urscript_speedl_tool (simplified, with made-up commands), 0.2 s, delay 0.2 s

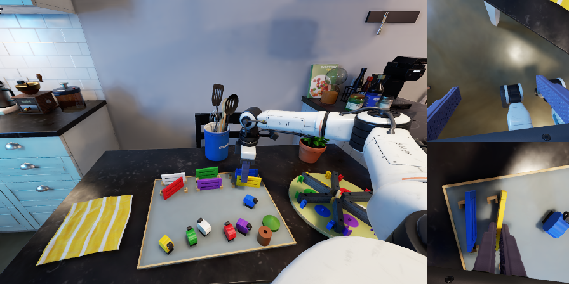R 123 478 519, 0 100 0, -16 0 -99, 7. L -362 326 22, 0 100 0, 74 0 67, 128. Base. Head -42 31. Camera 526, 0 51 86, 100 0 0

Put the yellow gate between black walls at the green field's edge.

right: speedl(in_tool([0.005, -0.001, -0.060, 0.00, 0.00, 0.00]), a=5)
right: rq_move(255)
left: speedl(in_tool([0.000, 0.000, 0.000, 0.00, 0.00, 0.00]), a=5)
left: rq_move(0)
set_base([0.000, 0.000, 0.00])
set_head([0.00, 0.00])
